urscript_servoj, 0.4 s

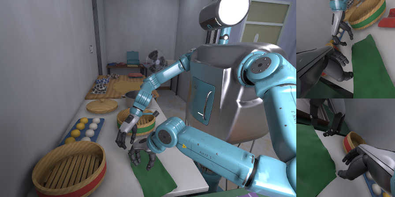R joints 63 15 -80 93 31 -62 44, 490 51 840, 3 2 -100, 79 61 3, 31, tips 15 24 124, 21 70 125, 4 69 125. L joints 36 54 -45 117 56 -58 1, 441 194 855, 0 0 -100, -68 74 0, 32, tips 15 -23 124, 21 -70 126, 4 -70 125. Torso joints 304. Base. Camera 510 601 1274, -18 -92 -36, -98 18 3
servoj([1.1027, 0.2597, -1.4001, 1.6282, 0.5466, -1.0777, 0.7618]) # right
rq_move(174) # right
set_thumb([0.015, 0.024, 0.124]) # right
set_index([0.021, 0.070, 0.125]) # right
set_middle([0.004, 0.069, 0.125]) # right
servoj([0.6205, 0.9377, -0.7867, 2.0452, 0.9835, -1.0109, 0.0139]) # left
rq_move(170) # left
set_thumb([0.015, -0.023, 0.124]) # left
set_index([0.021, -0.070, 0.126]) # left
set_middle([0.004, -0.070, 0.125]) # left
set_torso([0.304])
set_base([0.000, 0.000, 0.0000])

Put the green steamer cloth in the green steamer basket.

servoj([1.1866, 0.2969, -1.4547, 1.5680, 0.8557, -0.8978, 0.3768]) # right
rq_move(171) # right
set_thumb([0.014, 0.024, 0.124]) # right
set_middle([0.004, 0.070, 0.125]) # right
servoj([0.6520, 0.9016, -0.8210, 2.0332, 1.0325, -1.0264, -0.0822]) # left
set_base([0.000, 0.000, 0.0001])
